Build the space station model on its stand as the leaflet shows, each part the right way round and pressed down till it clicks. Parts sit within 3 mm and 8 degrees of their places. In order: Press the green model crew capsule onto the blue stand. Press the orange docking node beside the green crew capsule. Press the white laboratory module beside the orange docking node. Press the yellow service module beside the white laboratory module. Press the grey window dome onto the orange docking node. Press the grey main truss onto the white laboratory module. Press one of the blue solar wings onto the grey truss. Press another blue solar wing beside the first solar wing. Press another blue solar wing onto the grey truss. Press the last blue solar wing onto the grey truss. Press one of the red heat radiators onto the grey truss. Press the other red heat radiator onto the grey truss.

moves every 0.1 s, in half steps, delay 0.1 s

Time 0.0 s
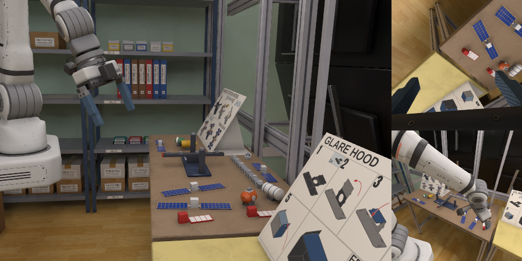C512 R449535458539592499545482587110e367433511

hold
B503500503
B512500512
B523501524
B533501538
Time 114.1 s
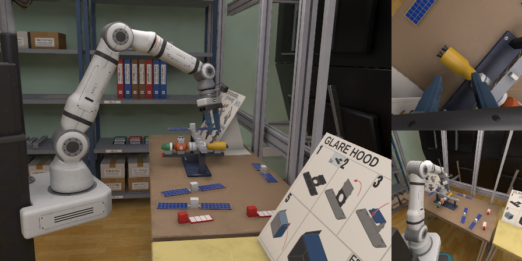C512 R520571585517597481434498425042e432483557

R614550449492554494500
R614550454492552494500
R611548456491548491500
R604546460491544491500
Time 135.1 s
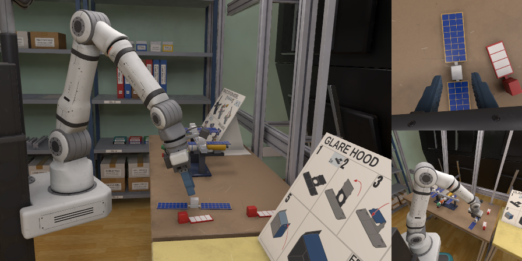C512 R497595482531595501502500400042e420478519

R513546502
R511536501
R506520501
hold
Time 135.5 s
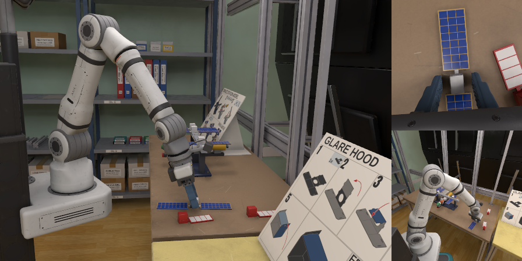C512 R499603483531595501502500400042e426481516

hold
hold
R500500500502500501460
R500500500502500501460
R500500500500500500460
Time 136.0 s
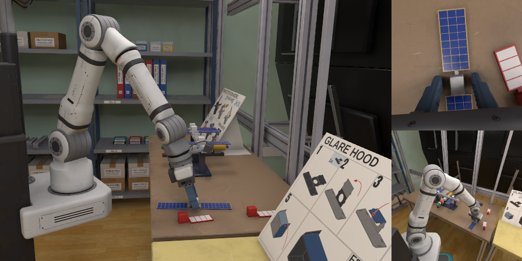C512 R499603483531595501502501400042e426481516

hold
R500498500500500500467
hold
R500500500
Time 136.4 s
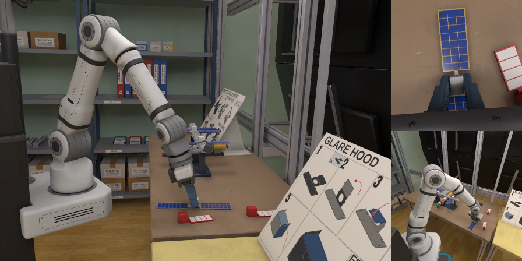C512 R499603483531595501502501400018e426481516

hold
hold
hold
R499472502
R501444507
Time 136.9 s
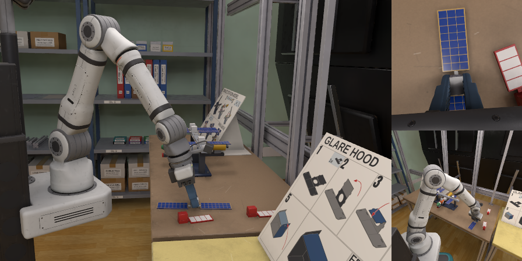C512 R499601483531595501502501400017e425480517

R504422533498498499500
R509416563500496500500
R511414586500496500500
R512418597500494500500
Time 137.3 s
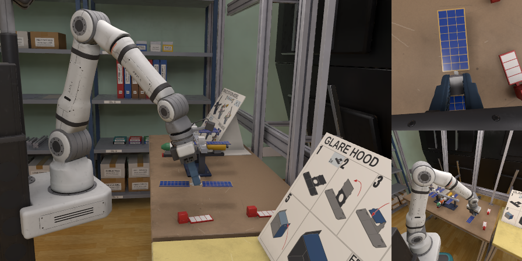C512 R501584494531595501504500400017e414475526

R514428607500494500500
R515436614503494499500
R516452622503494499500
R517466624503492499500
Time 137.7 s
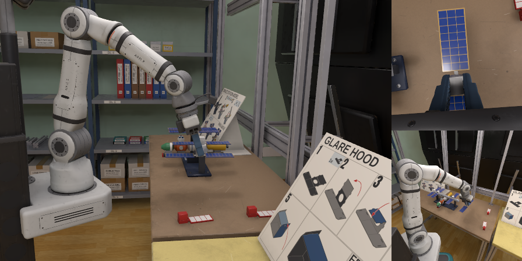C512 R503571518531595502508500400017e405473534

R518478622501492498500
R516488613501494498500
R511506581502494501500
R508522546502496501500
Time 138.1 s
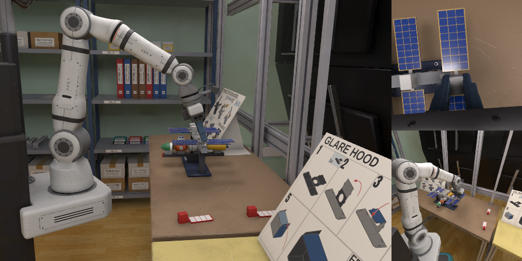C512 R506568540531595503513499401017e404473537

R504520520
hold
hold
R501500498
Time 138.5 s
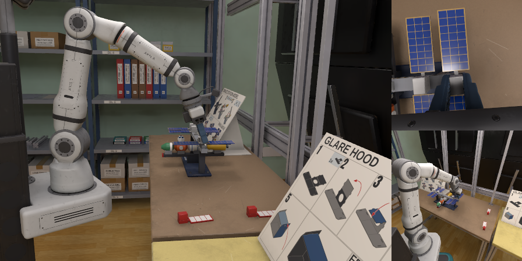C512 R507571542531595504513500401017e406473538

hold
hold
R497504501
R497510501502500501500
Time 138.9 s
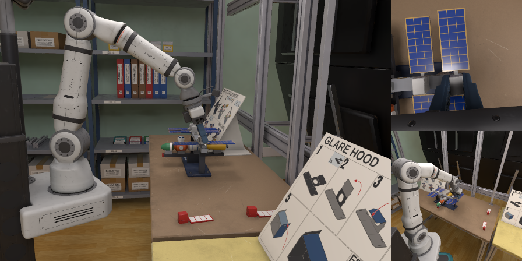C512 R507571542531595504513500401017e406473538

R500510500
R503506499
R504504502
R504504502
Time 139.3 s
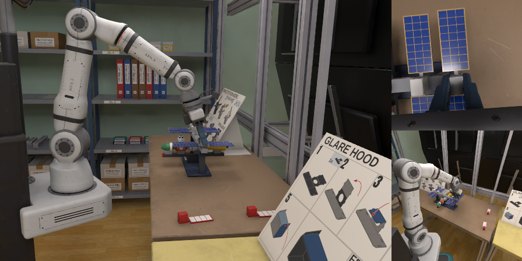C512 R507573542531595505513501401017e407473538

R500506500
R498508499
R500510500
R500508500
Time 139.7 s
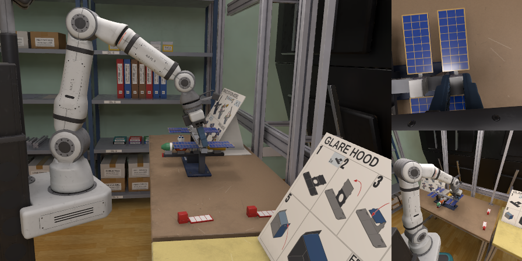C512 R507574542531595505513501401017e408474538

R500506500
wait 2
R500512500
R500518500
R500522500
